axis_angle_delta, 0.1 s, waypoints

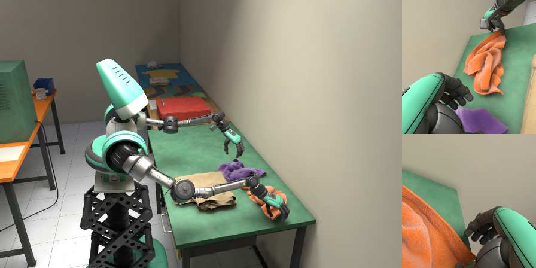R 731 -373 835, 17 -10 -98, 85 -49 20, 43, tips 15 18 124, 21 76 126, 4 77 126, -12 77 121, -27 79 109. L 616 -14 991, -1 0 -100, -71 70 1, 50, tips 15 -15 125, 21 -79 125, 4 -80 125, -13 -80 122, -28 -82 109. Base. Camera 71 -1448 1841, 22 87 -43, 97 -24 1

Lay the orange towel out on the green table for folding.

right position: 0.0 0.0 -1.3; rotation: -0.46 -0.89 -0.08 0.4; gripper: 4.2; thumb: 0.0 0.0 0.0; index: 0.0 0.0 0.0; middle: 0.0 -0.1 -0.1; ring: 0.0 0.0 0.0; little: 0.0 0.0 0.0
left position: 0.0 0.0 0.0; rotation: -0.06 -0.26 -0.96 0.7; thumb: 0.0 0.0 0.0; index: 0.0 0.0 0.0; middle: 0.0 0.0 0.0; ring: 0.0 0.1 0.0; little: 0.1 0.1 0.0
base: 0.0 0.0 0.0
